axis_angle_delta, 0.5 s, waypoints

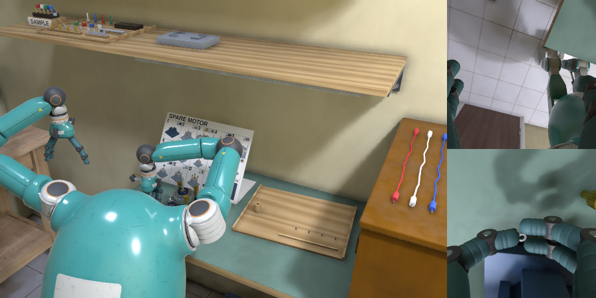R 383 57 882, 3 -1 -100, 100 -8 3, 1, tips 0 -11 129, 12 6 130, -12 10 132. L 320 342 1095, 0 0 -100, 0 -100 0, 126, tips 0 75 145, 12 -74 147, -12 -74 147. Camera -834 -500 1815, 86 20 -46, 22 -98 0

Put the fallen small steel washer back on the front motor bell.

right position: -2.1 -5.6 8.7; rotation: -0.01 0.01 1.00 48.2; gripper: 0.0; thumb: 0.0 0.2 -0.1; index: 0.0 0.0 0.0; middle: 0.0 -0.3 -0.2
left position: 0.0 0.0 0.0
